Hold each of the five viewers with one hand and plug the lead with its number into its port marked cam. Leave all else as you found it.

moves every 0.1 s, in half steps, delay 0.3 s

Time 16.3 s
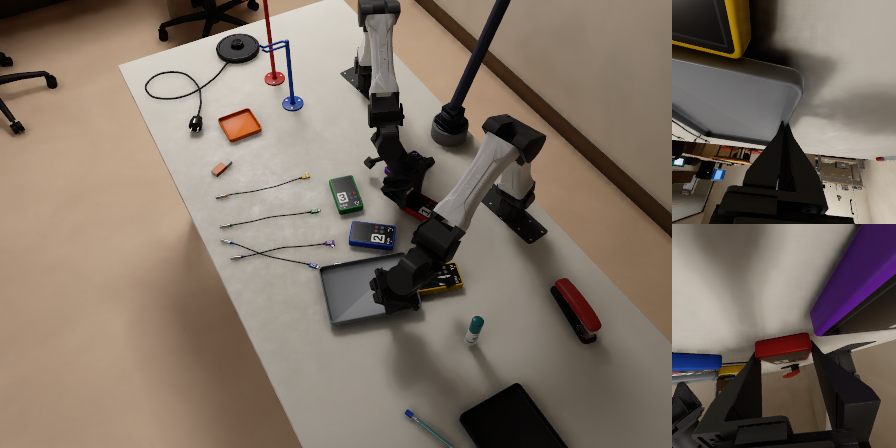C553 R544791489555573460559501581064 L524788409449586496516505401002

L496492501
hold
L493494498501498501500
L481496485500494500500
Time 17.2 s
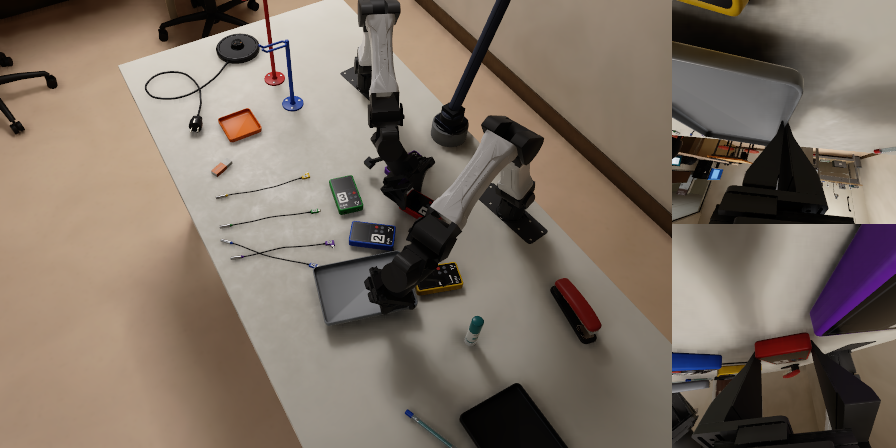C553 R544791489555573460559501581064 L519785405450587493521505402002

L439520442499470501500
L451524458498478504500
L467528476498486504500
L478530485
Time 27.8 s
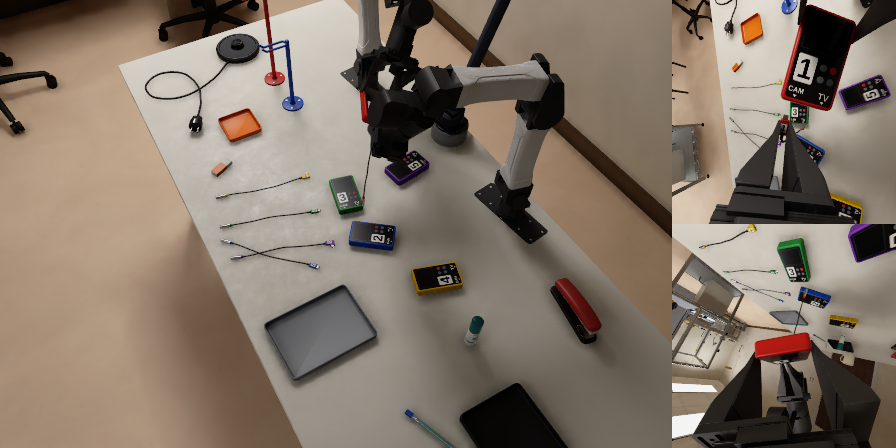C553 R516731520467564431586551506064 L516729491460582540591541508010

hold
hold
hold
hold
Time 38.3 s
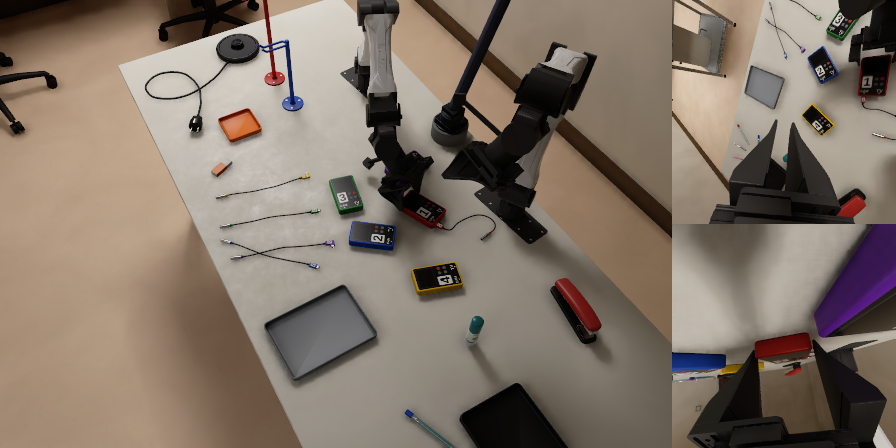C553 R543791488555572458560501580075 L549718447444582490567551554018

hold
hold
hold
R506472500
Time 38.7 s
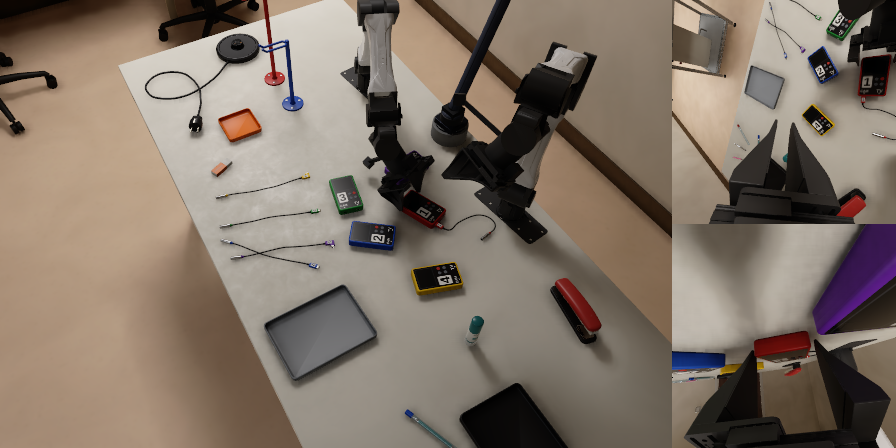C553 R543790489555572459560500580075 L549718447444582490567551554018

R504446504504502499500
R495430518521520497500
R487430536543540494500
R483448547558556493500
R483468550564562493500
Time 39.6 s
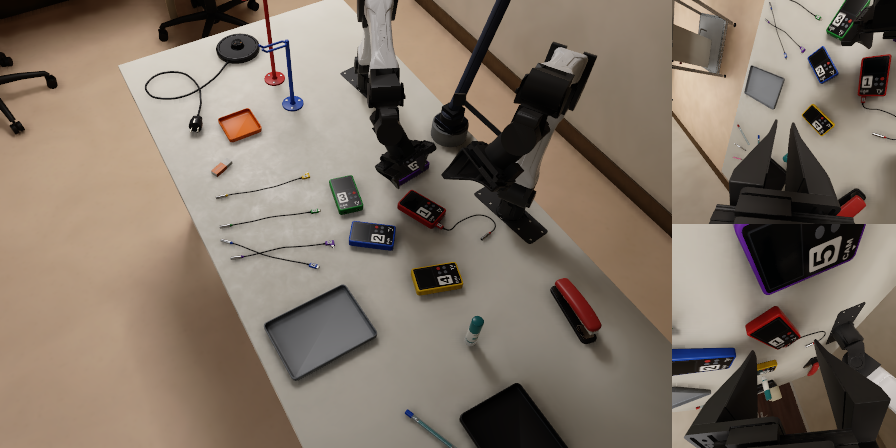C553 R541775497546584471583471548075 L549718447444582490567551554018

R489506542560572510500
R489512539557572513500
R490518536556572517500
R490520533553572520500
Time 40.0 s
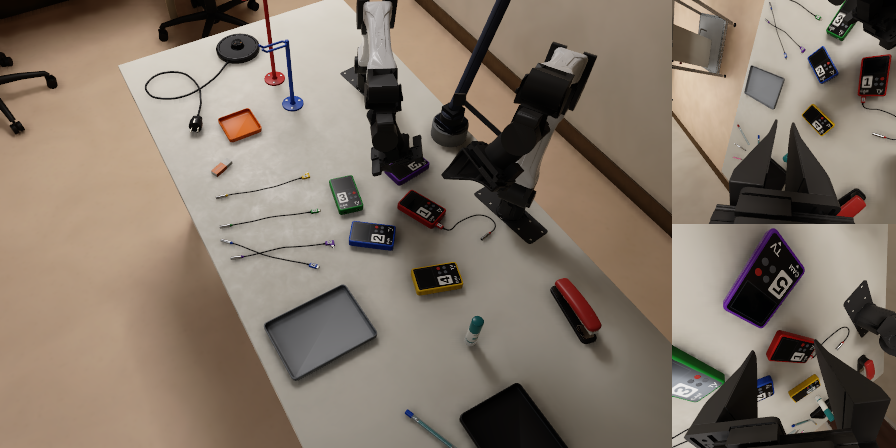C553 R539774506535593489593464492075 L549718447444582490567551554018

R489520526546562521500
R490518519537550518500
R492516515528538516500
R495512510518526511500
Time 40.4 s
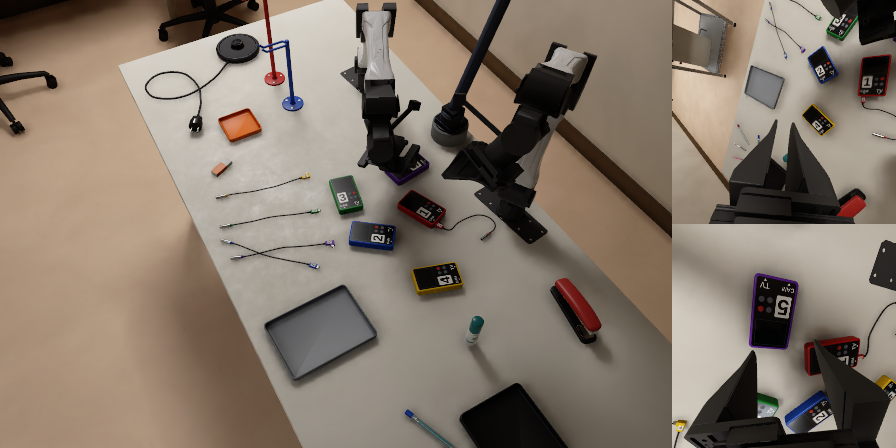C553 R537777513525596509580485441075 L549718447444582490567551554018

R496508504511516506500
R497504503
hold
hold
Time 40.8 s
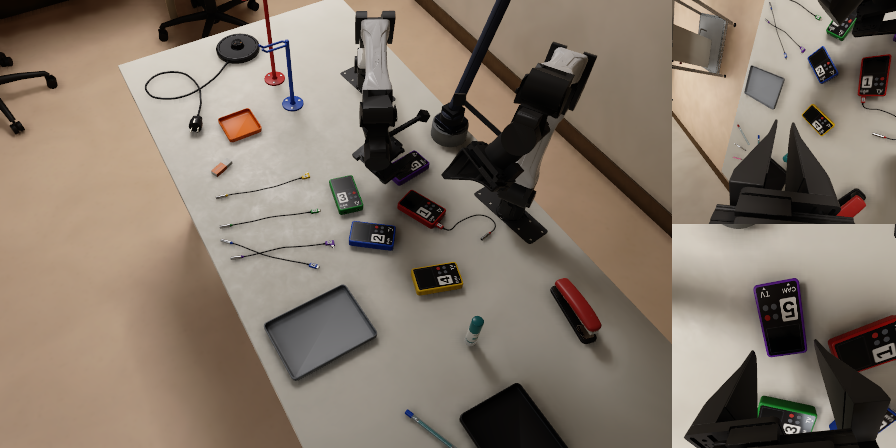C553 R536779515520596520565502424075 L549718447444582490567551554018

R500516497499498501500
R502530496499496501500
R499538499
R497536500
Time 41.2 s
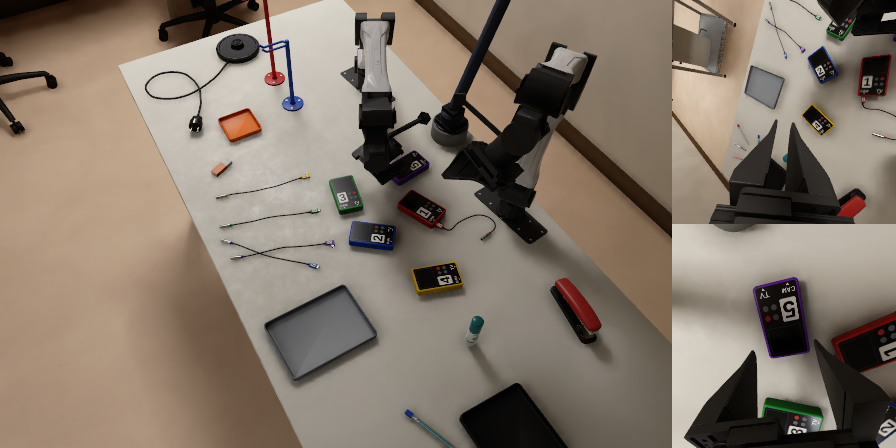C553 R536780515520596521564503423075 L549718447444582490567551554018

R497532500
R497530500
R497526500
R499522501
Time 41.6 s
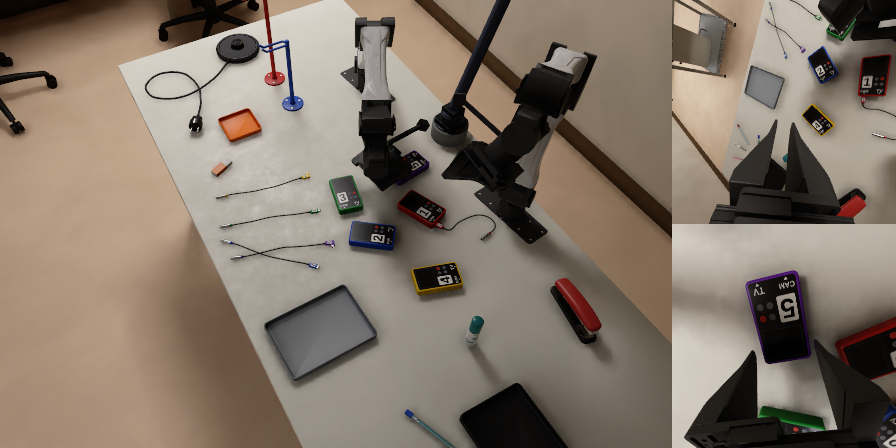C553 R536786515520596520564503424075 L549718447444582490567551554018

hold
hold
hold
R497504500500498500460
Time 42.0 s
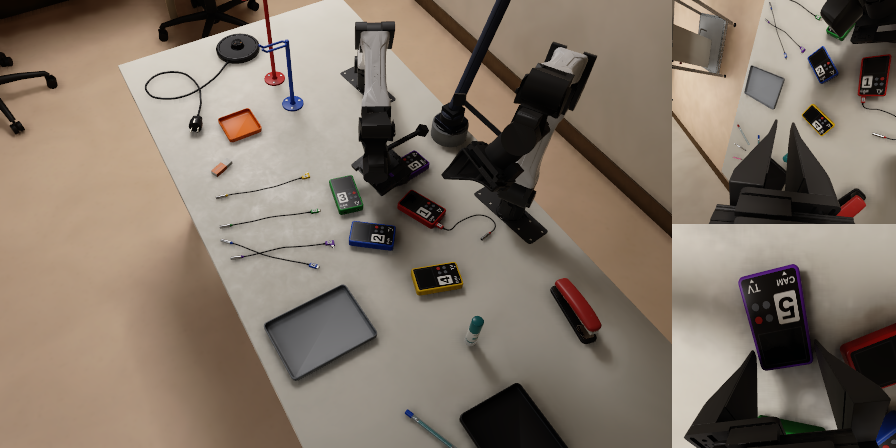C553 R536790515520596520564503424075 L549718447444582490567551554018

R497504500500498500460
R499504501501498501460
R497504500501500501490
R497504500500500500490
R500504500499498501490
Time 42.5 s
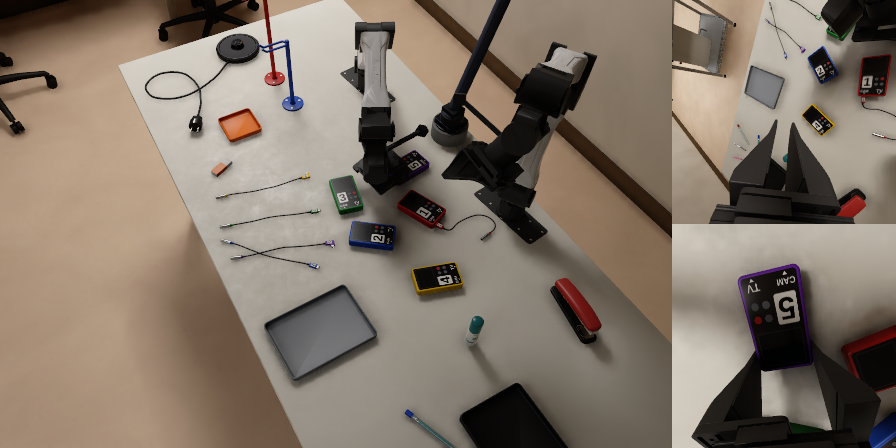C553 R536790515520596521565503424064 L549718447444582490567551554018

hold
hold
R497504500501500501500
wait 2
R497476497497502500500 L485510498493518495500
R497444494494502497500 L465520488483536491500
R496408490482496489500 L440538478474558483500
R494388484467490478500 L419556473467574478500
R493384477453480472500 L405572478464584478500
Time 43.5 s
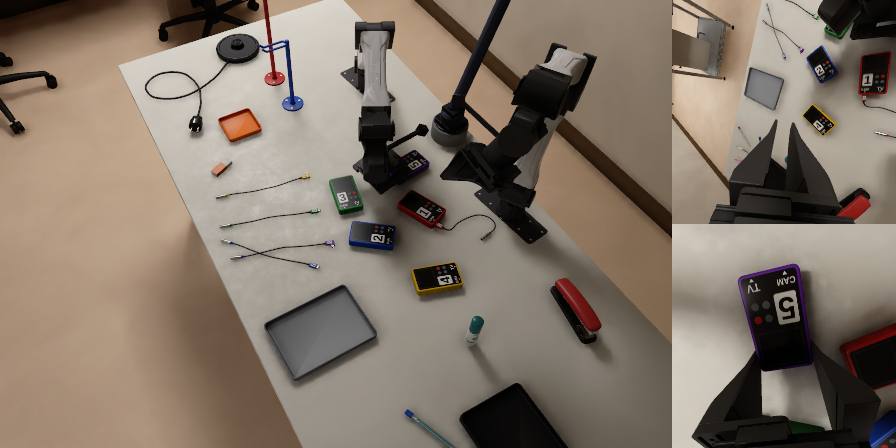C553 R536786514520596519564501423064 L547720446446584493573551544018

R492390473445474469500 L397578488464586478506
R492396473439470471500 L391586499466588480500
R490398477438468475500 L388592507466588483500
R488398478434468481500 L393598518468586486500
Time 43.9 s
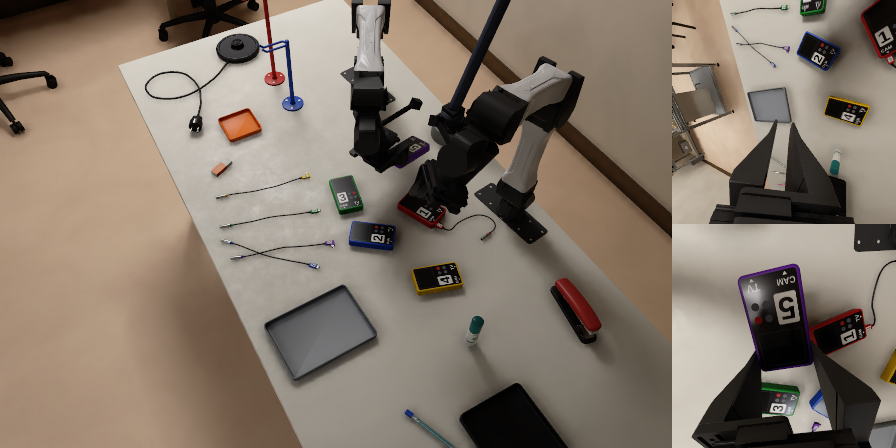C553 R533766510533594495570472435064 L530732443457590501590543490024

R487398479431466484500 L399600529468586486500
R485396484428466489500 L409606536471586486500
R483398491428466495500 L416608541472582487500
R480396496426466499500 L420612545475578487500
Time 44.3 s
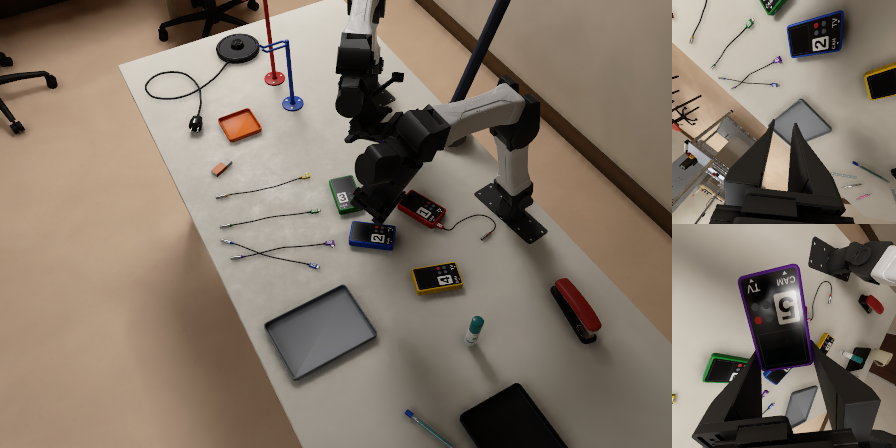C553 R530748505548581466576442469064 L511750446469595503571526435024

R480394502425466503500 L424612547478574490500
R484392506422466509500 L438600539482560492500
R487394512420468513500 L457584528488542495500
R490394519420468518500 L475566514492524497500
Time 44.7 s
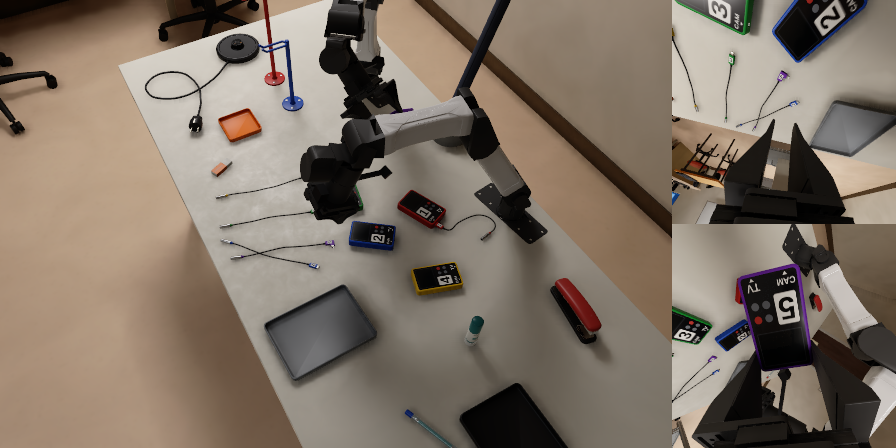C553 R526730504557560444578439515064 L497771455479598502530508405024

R493396525422470521500 L488550505
R494408527431474519500 L496532501
R496422525441478518500
R497440521455484516500
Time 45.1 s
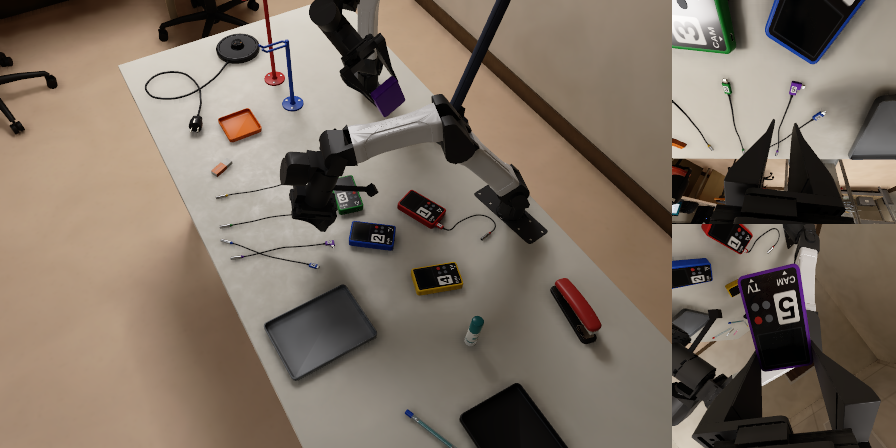C553 R523711507563536432577467554064 L491783458481598500511502401024

R501452516467488514500
R501470510480492507500
hold
hold
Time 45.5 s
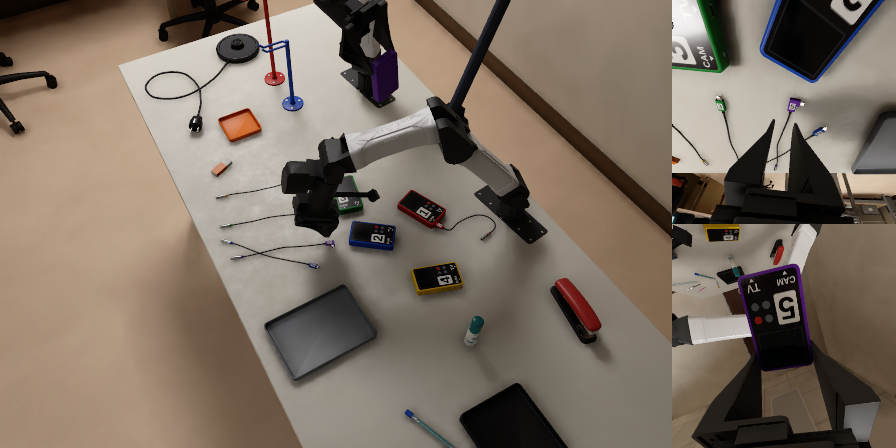C553 R522700511567523430573493568064 L491785459482598500511502401024

R503490500
L502506496
L501512486499498501500
L501518480
L500518482499498501500
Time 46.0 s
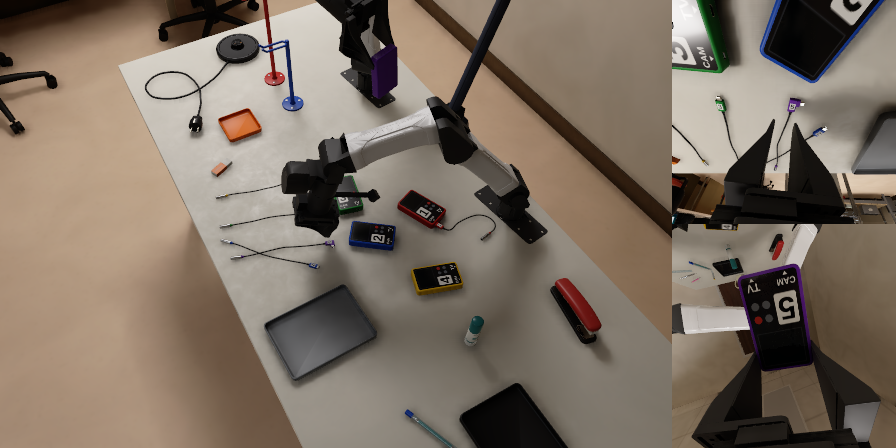C553 R522699511568522430573495569064 L491785459482598500511502401024

L498518489
L497522494
L500526497
L500530497
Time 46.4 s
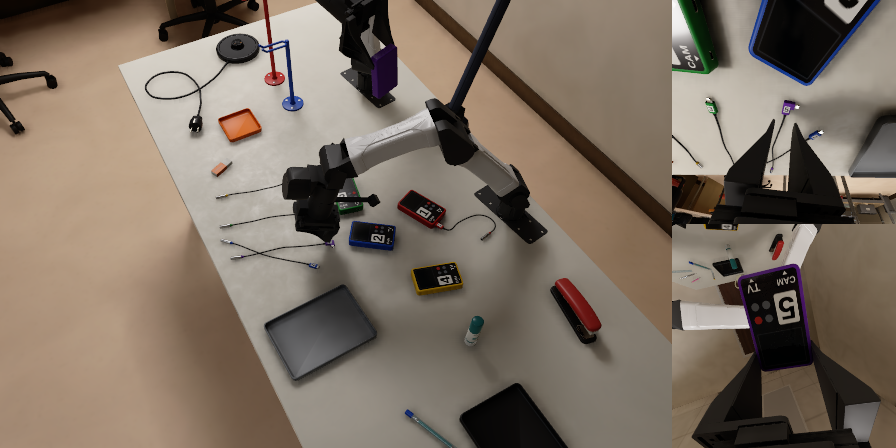C553 R522699511568522430573495569064 L491787456481598499512502401024

L500532497499500499500
L500526497
L501518499
L500516500
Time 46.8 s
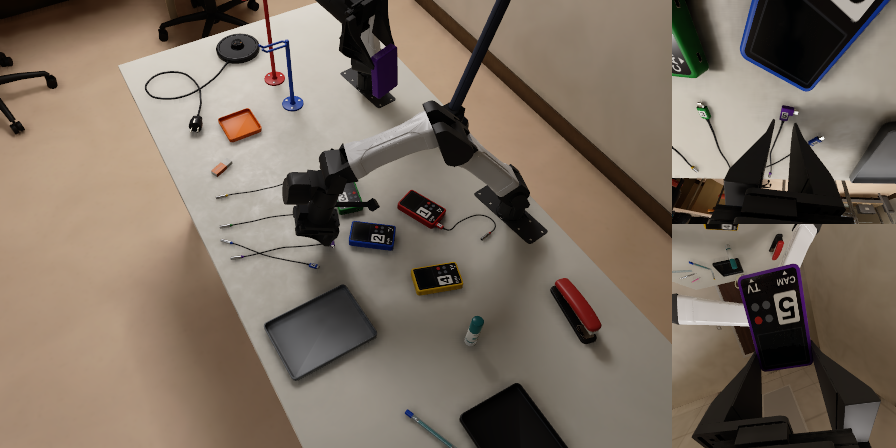C553 R522699511568522430573495569064 L491792456481598499512502401024

hold
L500514497
hold
hold
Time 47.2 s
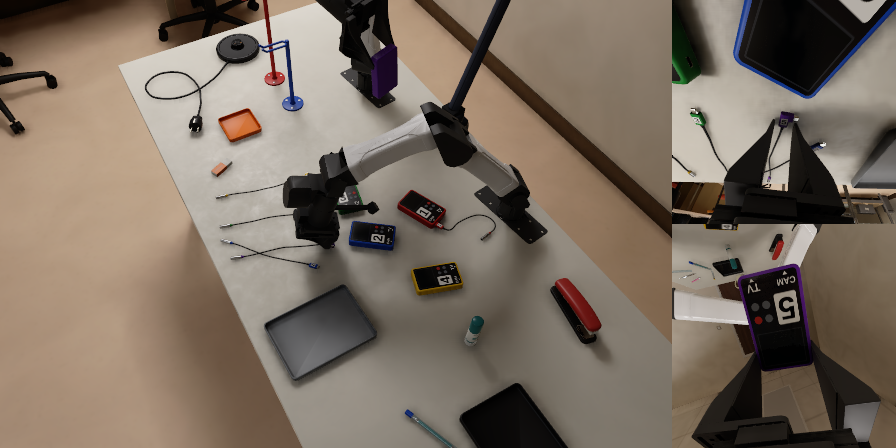C553 R522699511568522430573495569064 L491793456481598499512501401024

L500512497
L501508499499500499476
L500508500
L500508497499500499500
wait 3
L493484495498500504500
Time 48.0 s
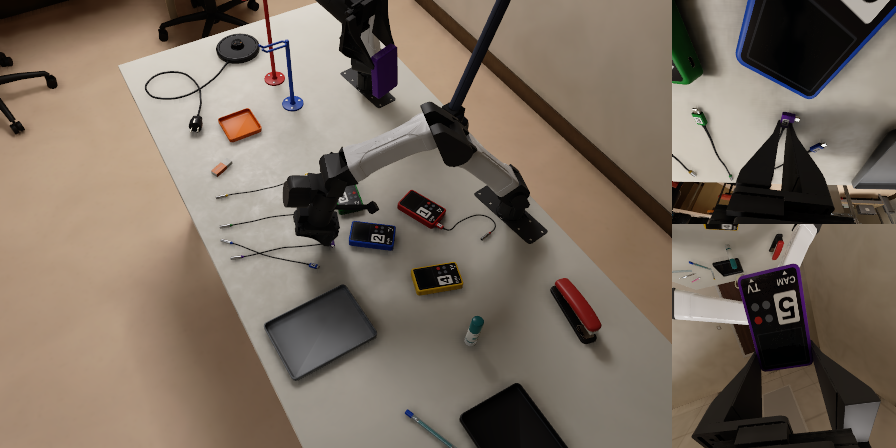C553 R522699511568522430573495569064 L491793456481598499512502401010

L486454494497500508500
L482412495495500518500
L479378495495498524500
L485364495493498525500
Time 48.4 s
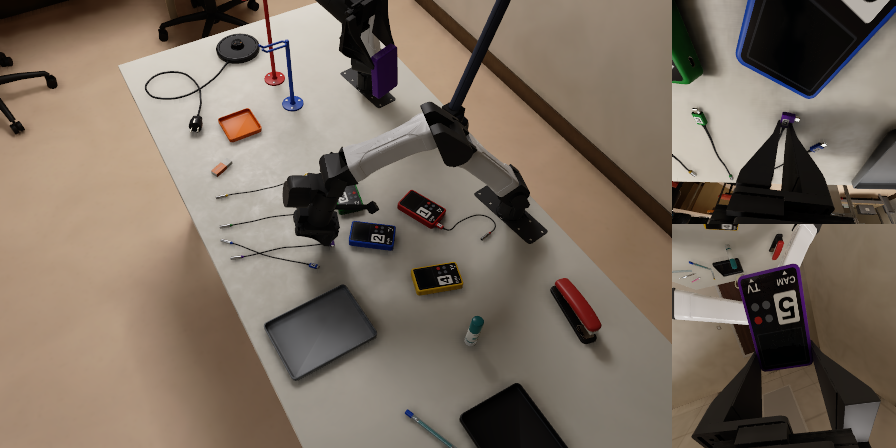C553 R522699511568522430573495569064 L490792456480598499512502401010

L492360497493500525500
L501360504493506528500
L506362516493516531500
L510368529493532534500
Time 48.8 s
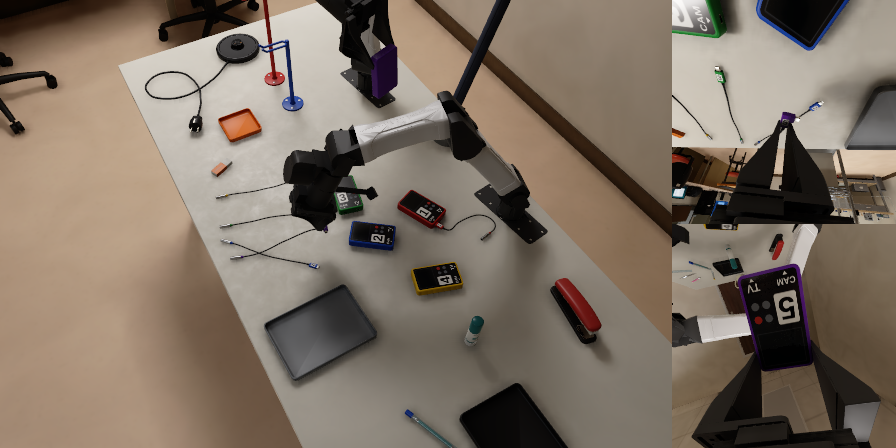C553 R522699511568522430573495569064 L486770455465594496513500401010

R499490501 L506378543490550536500
R479490500496504501500 L501404555487562536500
R450490502496512501500 L500430562483568534500
R416488506496524501500 L501456567481572533500
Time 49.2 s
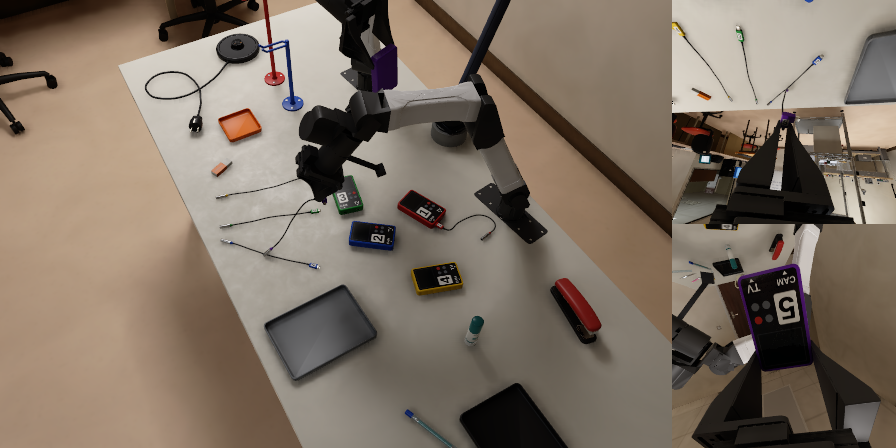C553 R522699511568522430573495569064 L487745459446584498499497400010

R389484514496532501500 L505474568480574534500
R376482523496534501500 L511490569477572537500
R381484529497532503500 L515498567477570540500
R422484521496518504500 L519508569475570541500
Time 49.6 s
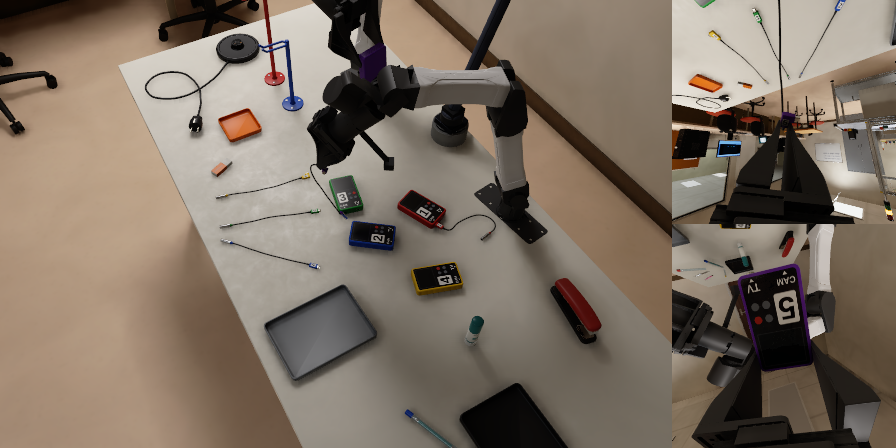C553 R511698512559522422580496559064 L487733470431570517459482411010

R481480506496500504500 L526512571477568543500
R549480486496480504500 L537518574476566545500
R598484474496466504500 L547520576475564550500
R623494472497458503500 L558520577476562554500
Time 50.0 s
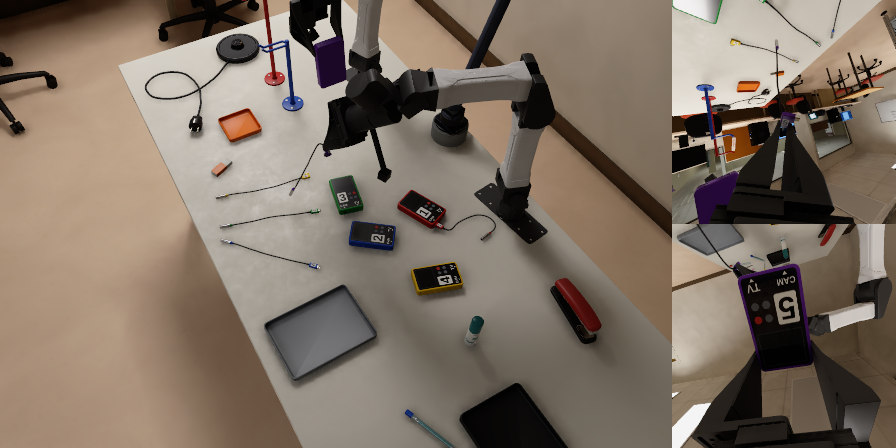C553 R492696516543523412590498543064 L490734483428557541432456442010

R624504480499458501500 L567518577477560555500
R603514486497466503500 L575518578477560558500
R568522492494478503500 L582518579480558561500
R537522496 L595518579481556563500
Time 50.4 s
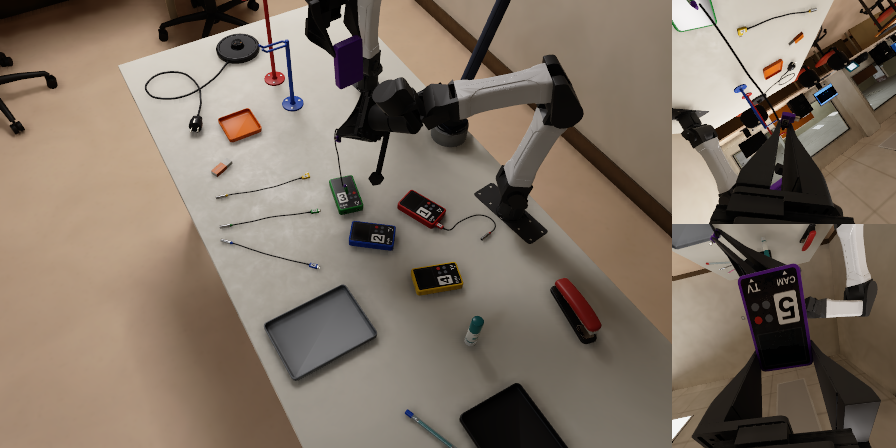C553 R509695512560523423579499561064 L499738497434542562434428479010

R514520498496496501500 L599516575483552561500
R504510499 L586502560487542552500
L563488543492530536500
L534470523496514520500
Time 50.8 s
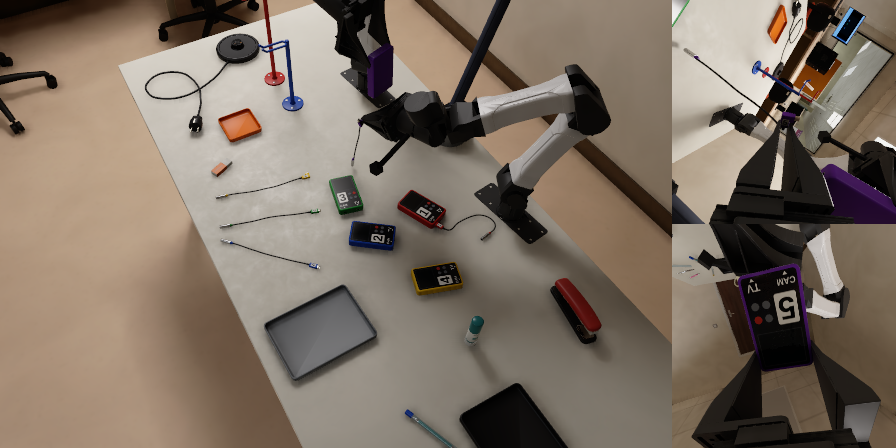C553 R521699511569523431571500571064 L516742511447528580465407510010

L512462508
L503472500
L501486499
hold
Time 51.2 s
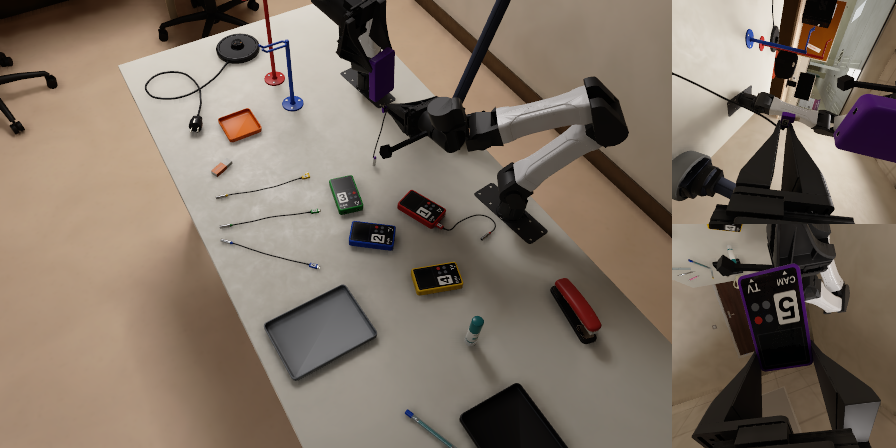C553 R521701511569523431571499571064 L526739518456522587488402518010

L501496501500502503500
hold
hold
hold
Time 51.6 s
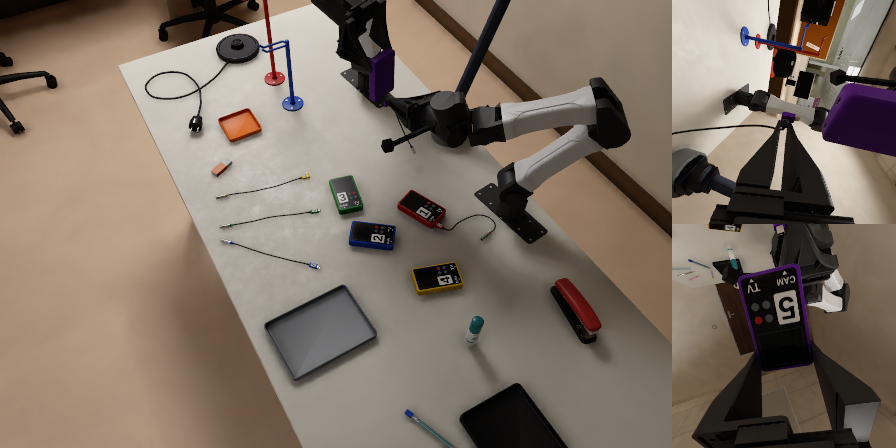C553 R521701511569523431571499571064 L526737518455522587488402518010

hold
hold
hold
hold
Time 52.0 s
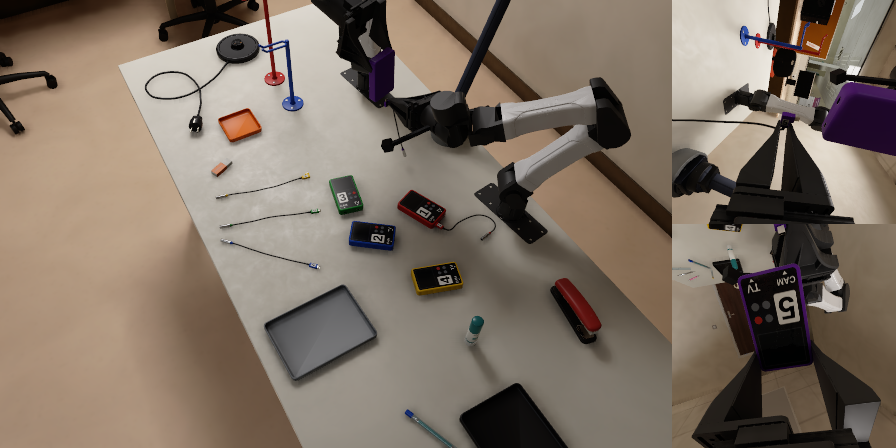C553 R521701511569523431571499571064 L526737518456522587488402518010

hold
hold
hold
hold
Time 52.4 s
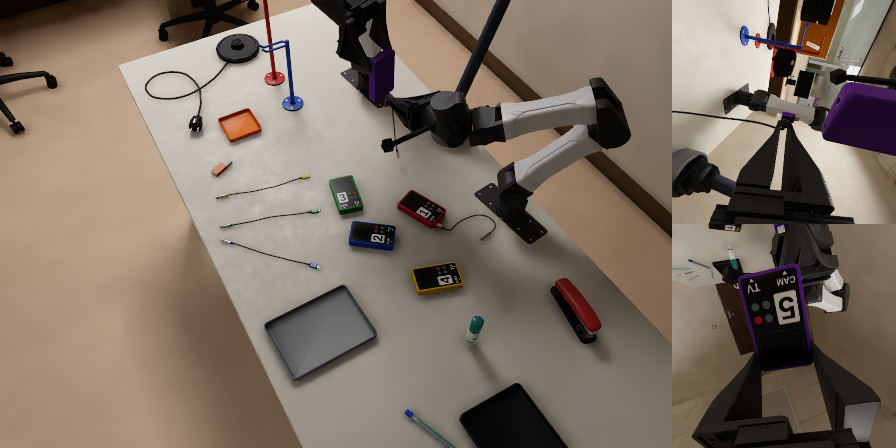C553 R521701511569523431571499571064 L526737518456522587488402518010

hold
hold
hold
hold
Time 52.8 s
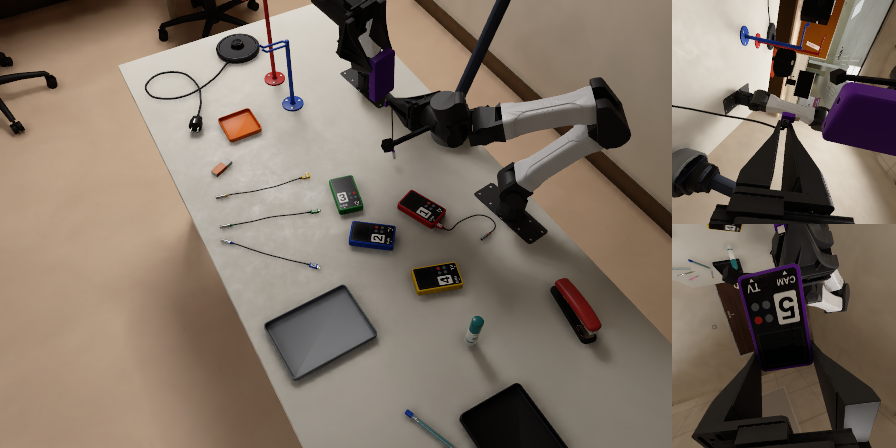C553 R521701511569523431571499571064 L526737518456522587488402518010

hold
hold
hold
hold
